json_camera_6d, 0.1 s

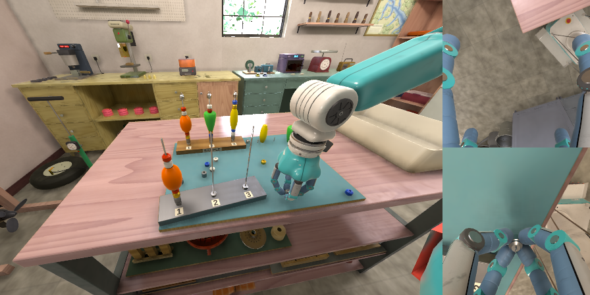R 162 108 360, 1 83 56, -26 55 -80, 11, tips 0 -13 123, 13 0 123, 0 11 124, -12 0 123. L -429 -119 61, 0 83 56, 85 -30 43, 126, tips 0 73 123, 73 0 123, 0 -73 123, -73 0 123. Base. Head -32 34. Camera 340, 0 -82 -57
{"right": {"position": [0.162, 0.108, 0.360], "rotation": [0.965, 0.143, -0.221, -0.264, 0.546, -0.795], "gripper": 0.011, "thumb": [0.000, -0.013, 0.123], "index": [0.013, 0.000, 0.123], "middle": [0.000, 0.011, 0.124], "ring": [-0.012, 0.000, 0.123]}, "left": {"position": [-0.429, -0.119, 0.061], "rotation": [-0.526, -0.479, 0.703, 0.851, -0.297, 0.434], "gripper": 0.126, "thumb": [0.000, 0.073, 0.123], "index": [0.073, 0.000, 0.123], "middle": [0.000, -0.073, 0.123], "ring": [-0.073, 0.000, 0.123]}, "base": [0.000, 0.000, 0.000], "head": [-0.551, 0.601]}

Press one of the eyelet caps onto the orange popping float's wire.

{"right": {"position": [0.142, 0.086, 0.325], "rotation": [0.965, 0.144, -0.221, -0.264, 0.546, -0.795], "gripper": 0.006, "thumb": [0.000, -0.012, 0.122], "index": [0.011, 0.000, 0.123], "middle": [0.000, 0.008, 0.123], "ring": [-0.010, 0.000, 0.122]}, "left": {"position": [-0.430, -0.119, 0.061], "rotation": [-0.526, -0.479, 0.703, 0.851, -0.297, 0.434], "gripper": 0.126, "thumb": [0.000, 0.073, 0.123], "index": [0.073, 0.000, 0.123], "middle": [0.000, -0.073, 0.123], "ring": [-0.073, 0.000, 0.123]}, "base": [0.000, 0.000, 0.000], "head": [-0.549, 0.601]}
